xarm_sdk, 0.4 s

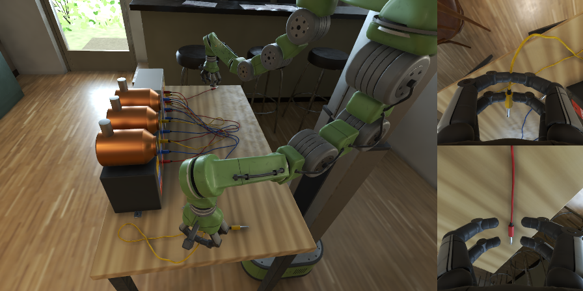R 364 -657 46, -2 -1 -100, 61 -79 0, 34, tips 18 -25 131, 18 25 130, -18 25 130, -18 -25 131. L 487 335 94, -2 -3 -100, 87 -49 0, 0, tips 18 6 130, 18 -5 130, -18 -13 128, -18 10 128. Base. Camera 519 620 672, -14 -74 -66, -99 13 6
right.set_servo_cartesian([363.6, -656.5, 45.5, -179.8, 1.4, 37.6])
right.set_gripper_position(226)
right.move_thumb(18.3, -24.6, 130.8)
right.move_index(18.4, 24.9, 130.2)
right.move_middle(-18.4, 24.5, 130.4)
right.move_ring(-18.4, -24.6, 130.6)
left.set_servo_cartesian([486.6, 334.7, 94.2, -179.8, 2.0, 61.0])
left.set_gripper_position(0)
left.move_thumb(18.2, 5.6, 129.6)
left.move_index(18.4, -5.1, 129.8)
left.move_middle(-18.4, -12.6, 128.3)
left.move_ring(-18.4, 10.0, 128.5)
base.move(0.0, 0.0, 0.0)

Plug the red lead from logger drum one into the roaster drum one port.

right.set_servo_cartesian([361.8, -660.8, 30.5, -180.2, 1.6, 36.2])
right.set_gripper_position(225)
right.move_thumb(18.8, -24.7, 130.5)
right.move_index(18.4, 25.5, 130.3)
right.move_middle(-18.4, 24.1, 130.4)
left.set_servo_cartesian([486.7, 335.2, 94.0, -179.8, 2.0, 61.0])
left.move_thumb(18.2, -13.4, 113.3)
left.move_index(18.4, 24.9, 103.5)
left.move_middle(-18.4, 16.2, 107.1)
left.move_ring(-18.4, -19.0, 105.4)
base.move(-0.1, 0.1, 0.0)
